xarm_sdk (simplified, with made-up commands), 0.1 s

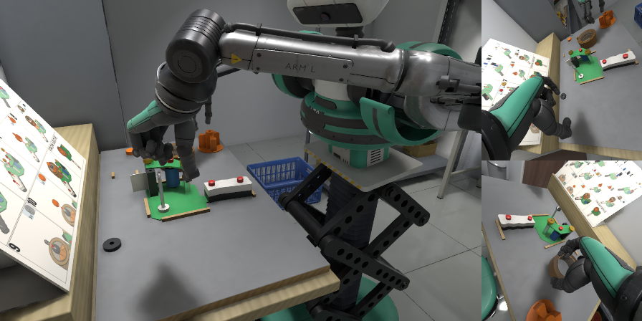R 382 -207 144, -4 8 -100, 81 59 2, 50, tips 15 14 124, 24 79 126, 6 80 126, -10 40 66, -21 39 60. L 526 199 212, 1 -1 -100, -35 94 -1, 37, tips 15 -11 113, 15 -83 114, 7 -44 74, -10 -40 66, -21 -39 60. Base. Camera 587 643 440, -33 -84 -43, -93 36 -1
right.set_servo_cartesian([381.7, -207.3, 144.5, 179.0, -5.1, 126.1])
right.set_gripper_position(443)
right.move_thumb(15.2, 14.3, 124.2)
right.move_index(23.7, 78.9, 125.5)
right.move_middle(6.2, 79.6, 125.6)
right.move_ring(-9.7, 40.0, 66.0)
right.move_little(-21.1, 38.8, 59.7)
left.set_servo_cartesian([526.0, 199.0, 212.4, -179.4, 0.2, -159.3])
left.set_gripper_position(329)
left.move_thumb(14.9, -11.0, 113.3)
left.move_index(14.8, -82.6, 114.0)
left.move_middle(6.5, -43.8, 74.4)
left.move_ring(-9.7, -40.2, 65.7)
left.move_little(-21.5, -39.1, 59.8)
base.move(0.0, 0.0, 0.0)

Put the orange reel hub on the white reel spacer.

right.set_servo_cartesian([367.0, -236.7, 144.2, 179.3, -5.5, 142.6])
right.set_gripper_position(444)
right.move_thumb(14.9, 13.9, 125.0)
right.move_index(23.7, 79.1, 125.5)
right.move_ring(-9.8, 40.0, 65.7)
right.move_little(-20.9, 38.7, 59.7)
left.set_servo_cartesian([526.3, 199.2, 212.2, -179.4, 0.2, -159.3])
left.move_thumb(13.9, -11.0, 113.0)
left.move_index(14.9, -82.5, 114.0)
left.move_middle(6.5, -43.8, 74.5)
left.move_ring(-9.7, -40.0, 65.3)
left.move_little(-20.9, -38.8, 59.4)
base.move(-0.1, 0.0, 0.0)
